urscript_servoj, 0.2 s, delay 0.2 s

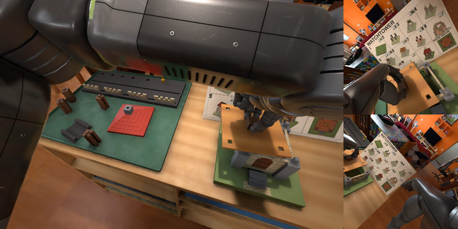R joints 150 81 -77 100 -79 104 -169, 429 -432 307, 0 0 -100, 98 22 0, 96, tips 15 -12 123, 21 106 124, 4 106 125, -13 107 122, -28 104 102. L joints 138 0 -92 100 80 -88 99, 479 -118 155, 1 0 -100, -100 3 -1, 19, tips 15 -31 124, 24 -65 125, 7 -65 125, -10 -42 56, -22 -41 51. Torso joints 87. Base. Camera 251 13 419, 65 16 -74, 17 -98 -6
servoj([2.6224, 1.4140, -1.3519, 1.7421, -1.3792, 1.8142, -2.9490]) # right
rq_move(0) # right
set_thumb([0.015, -0.012, 0.123]) # right
set_index([0.021, 0.106, 0.124]) # right
set_middle([0.004, 0.106, 0.125]) # right
set_ring([-0.013, 0.107, 0.122]) # right
set_little([-0.028, 0.104, 0.102]) # right
servoj([2.4053, 0.0070, -1.6039, 1.7447, 1.3984, -1.5421, 1.7202]) # left
rq_move(204) # left
set_thumb([0.015, -0.031, 0.124]) # left
set_index([0.024, -0.065, 0.125]) # left
set_middle([0.007, -0.065, 0.125]) # left
set_ring([-0.010, -0.042, 0.056]) # left
set_little([-0.022, -0.041, 0.051]) # left
set_torso([0.087])
set_base([0.000, 0.000, 0.0000])

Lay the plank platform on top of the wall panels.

servoj([2.6228, 1.4130, -1.3517, 1.7431, -1.3786, 1.8144, -2.9470]) # right
servoj([2.3691, -0.0988, -1.5965, 1.6377, 1.3542, -1.4876, 1.6402]) # left
rq_move(243) # left
set_thumb([0.016, -0.047, 0.119]) # left
set_index([0.023, -0.057, 0.122]) # left
set_middle([0.006, -0.056, 0.122]) # left
set_little([-0.022, -0.042, 0.051]) # left
set_base([0.000, 0.000, 0.0002])
